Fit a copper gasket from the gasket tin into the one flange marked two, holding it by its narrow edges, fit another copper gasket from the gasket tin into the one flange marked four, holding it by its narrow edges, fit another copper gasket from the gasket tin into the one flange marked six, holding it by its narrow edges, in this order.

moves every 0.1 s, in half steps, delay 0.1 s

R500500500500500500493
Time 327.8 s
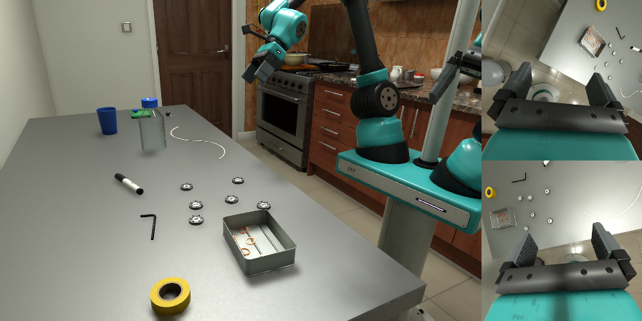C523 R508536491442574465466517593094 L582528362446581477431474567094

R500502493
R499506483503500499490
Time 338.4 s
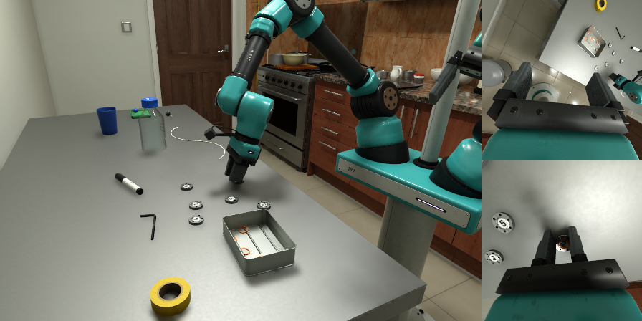C523 R494598451468594489464499593025 L582528362446581477431474567094

R497500510
hold
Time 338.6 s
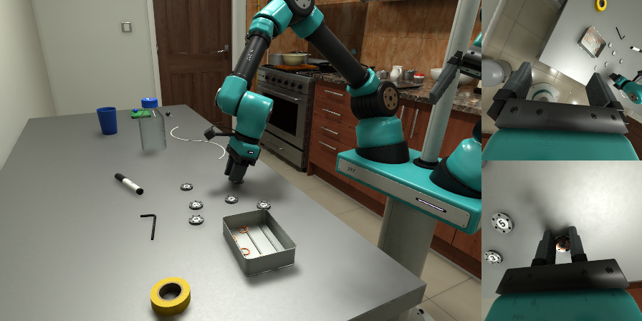C523 R494598452468594489464499593025 L582528362446581477431474567094

hold
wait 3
R501488498500500500503
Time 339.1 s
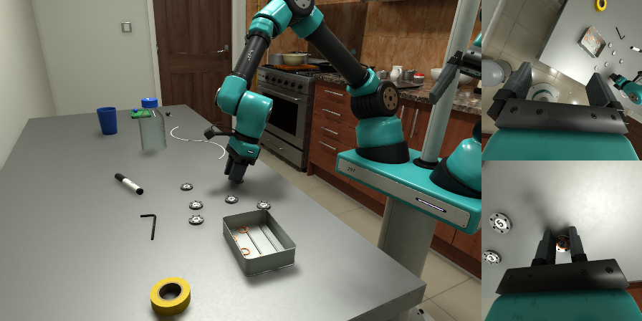C523 R494598453468594489464499593025 L582528362446581477431474567094

R500472496
R503454488
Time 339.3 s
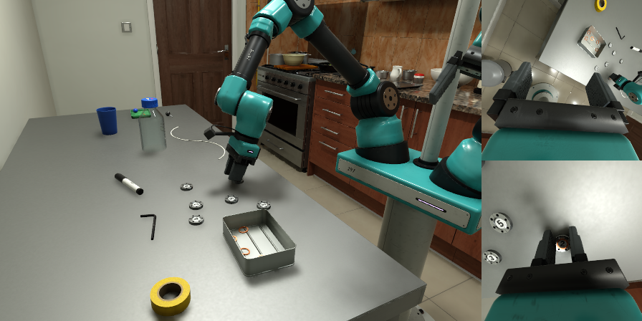C523 R494597453468594489464499593028 L582528362446581477431474567094

R503444476
R507438453
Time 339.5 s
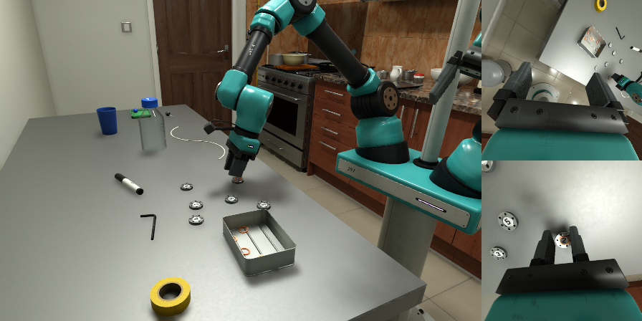C523 R494593451468594489464499593028 L582528362446581477431474567094

R510442433
R513456417
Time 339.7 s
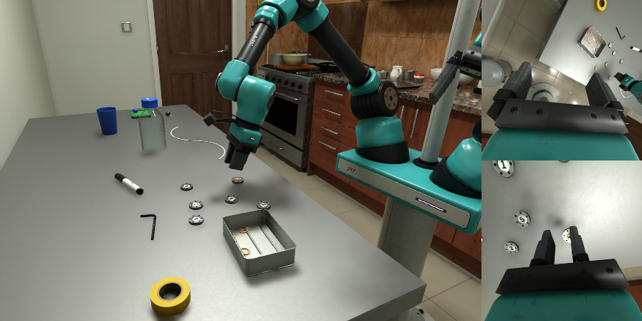C523 R494586447468594489464499593028 L582528362446581477431474567094

R512476407501502498500
R514492399
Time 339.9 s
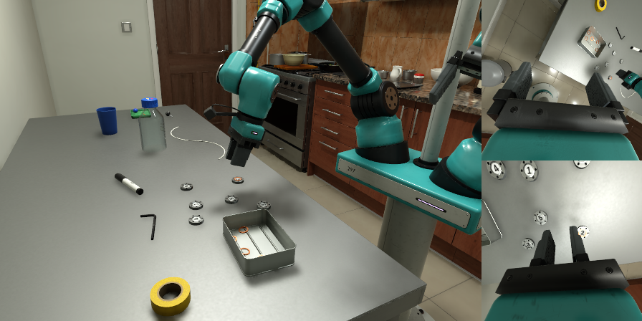C523 R496581441468594489464499593028 L582528362446581477431474567094

R516498400
R516500400
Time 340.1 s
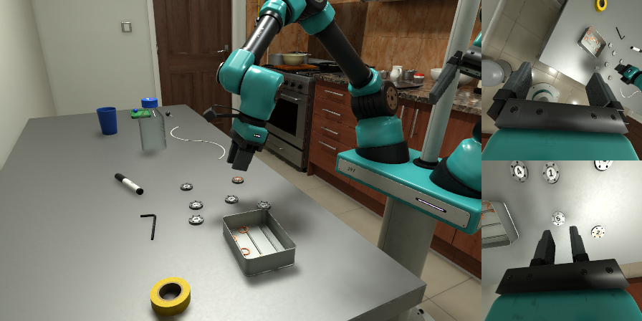C523 R497579427469595490465498594028 L582528362446581477431474567094

R515500402
R516502400
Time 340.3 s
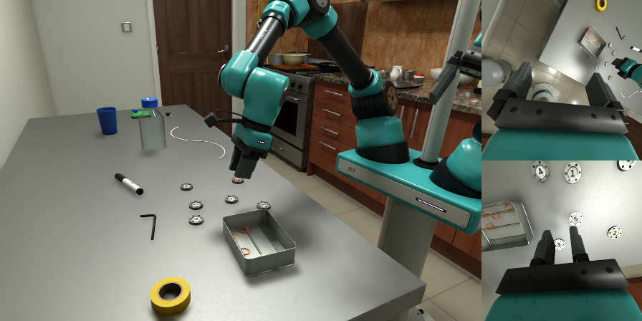C523 R499579416469595490465498594028 L582528362446581477431474567094

R516504400
R515510402500500500500
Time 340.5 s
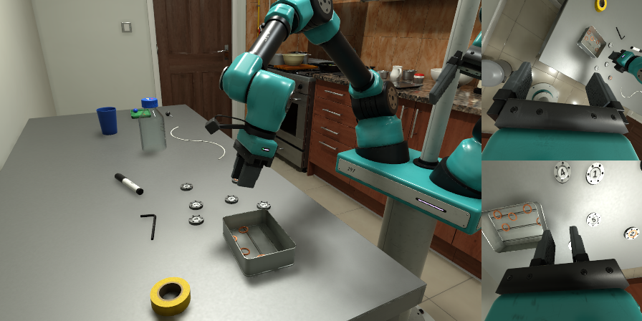C523 R501579406469595490465498594028 L582528362446581477431474567094

R514516403
R515522402
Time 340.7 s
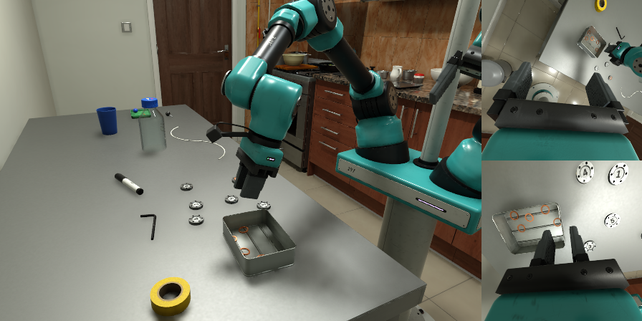C523 R502580395469595490465498594028 L582528362446581477431474567094

R515522404498498499500
R512520418
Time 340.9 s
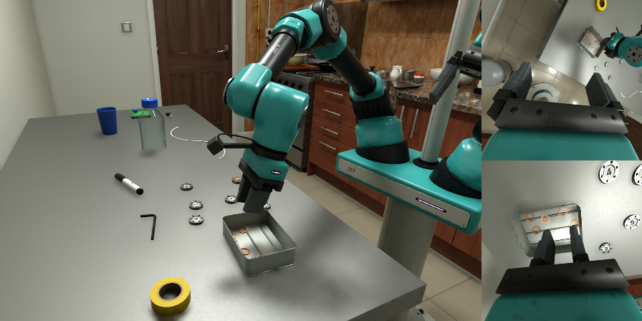C523 R504582384470595490465498594028 L582528362446581477431474567094

R509518438496500500500
R505512461
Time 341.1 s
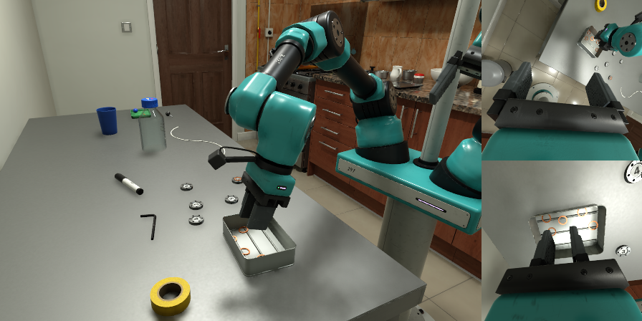C523 R505585375470595490464499593028 L582528362446581477431474567094

R501506482
R500502493
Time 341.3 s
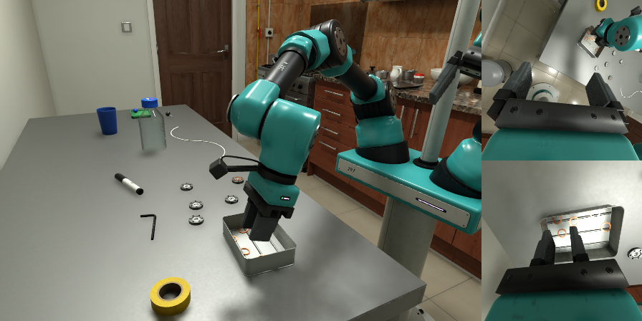C523 R506586370470595489464500593028 L582528362446581477431474567094

hold
R500500500
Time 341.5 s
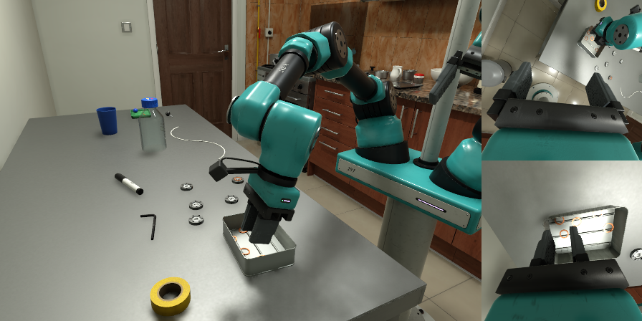C523 R506586369470595489464500593028 L582528362446581477431474567094

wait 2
R500508500
R500520500
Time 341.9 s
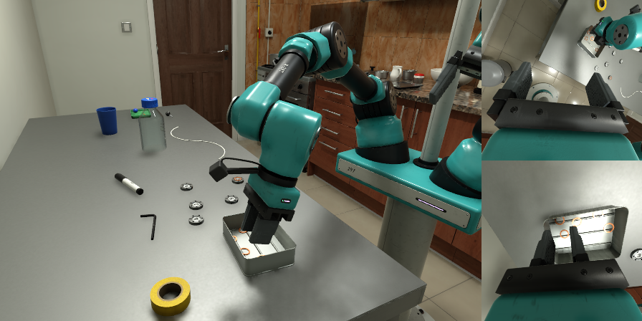C523 R506586369470595488464500593028 L582528362446581477431474567094

R500532500
R500540500
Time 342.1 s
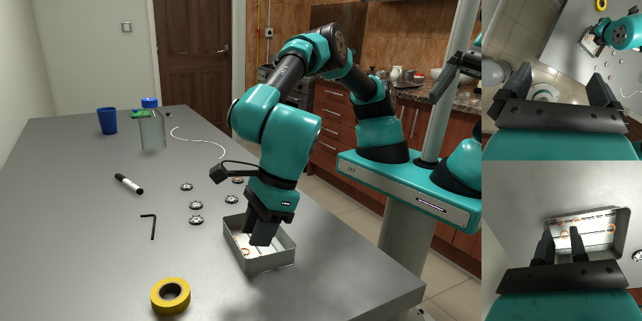C523 R506588369470595488464500593028 L582528362446581477431474567094

R500542500
R500534500
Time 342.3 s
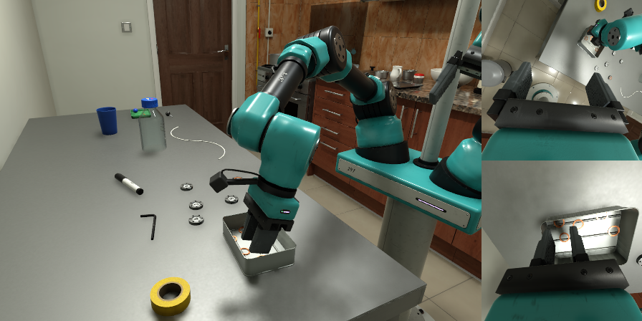C523 R506593369470595488464500593028 L582528362446581477431474567094

R500526500
R500518500
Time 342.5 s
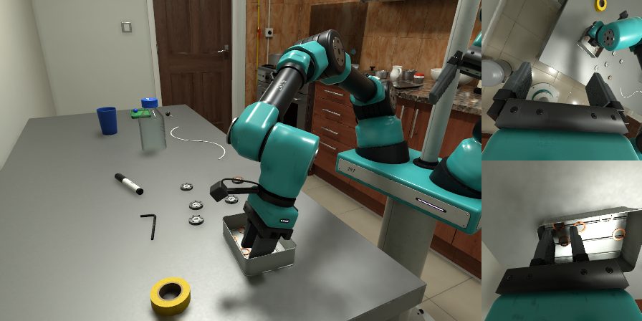C523 R506597369470595488464500593028 L582528362446581477431474567094

R500510500
R500506500
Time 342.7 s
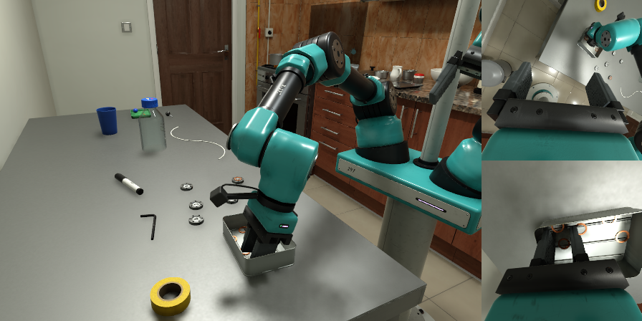C523 R506599369470595488464500593028 L582528362446581477431474567094

hold
hold
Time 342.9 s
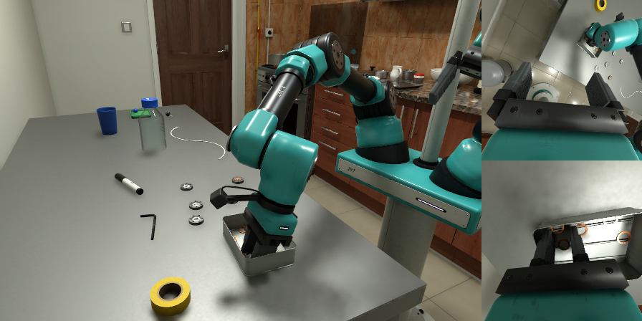C523 R506599369470595488464500593028 L582528362446581477431474567094

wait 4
R500500500500500500497
R500500500500500500496
hold
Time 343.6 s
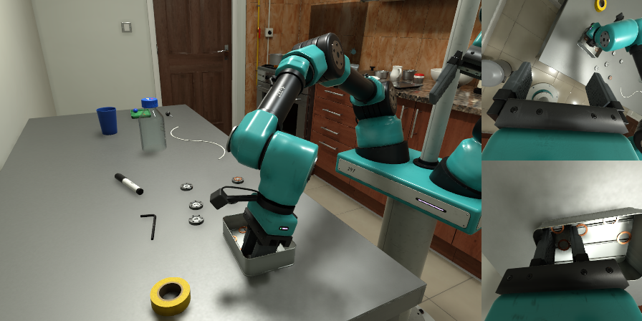C523 R506599369470595488464500593028 L582528362446581477431474567094

R500500500500500500497
hold
